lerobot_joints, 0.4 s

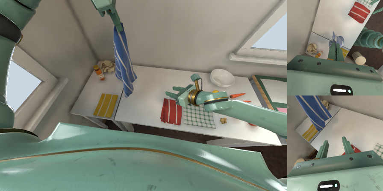R joints 46 57 -76 133 36 -50 56, 388 -99 315, 54 58 -61, 72 -70 -3, 44. L joints 95 37 -68 92 133 -122 18, 508 165 550, 18 -20 -96, -97 -20 -14, 2. Torso joints 480. Base. Head 8 60. Camera 94 9 745, 50 7 -87, 14 -99 0
{"right_j1.pos": 45.9, "right_j2.pos": 57.3, "right_j3.pos": -76.3, "right_j4.pos": 133.2, "right_j5.pos": 36.1, "right_j6.pos": -49.6, "right_j7.pos": 56.4, "right_grip.pos": 40, "left_j1.pos": 95.3, "left_j2.pos": 36.9, "left_j3.pos": -67.6, "left_j4.pos": 91.5, "left_j5.pos": 133.3, "left_j6.pos": -122.2, "left_j7.pos": 17.9, "left_grip.pos": 2, "t1.pos": 479.5, "forward.pos": 0.0, "left.pos": 0.0, "turn_left.pos": 0.0, "pan.pos": 8.0, "tilt.pos": 59.9}

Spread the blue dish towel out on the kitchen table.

{"right_j1.pos": 41.6, "right_j2.pos": 56.1, "right_j3.pos": -75.1, "right_j4.pos": 132.6, "right_j5.pos": 28.6, "right_j6.pos": -47.3, "right_j7.pos": 57.8, "right_grip.pos": 40, "left_j1.pos": 94.0, "left_j2.pos": 34.6, "left_j3.pos": -65.8, "left_j4.pos": 92.4, "left_j5.pos": 133.1, "left_j6.pos": -123.6, "left_j7.pos": 9.0, "left_grip.pos": 0, "t1.pos": 479.6, "forward.pos": 0.0, "left.pos": 0.0, "turn_left.pos": 0.0, "pan.pos": 8.0, "tilt.pos": 59.9}
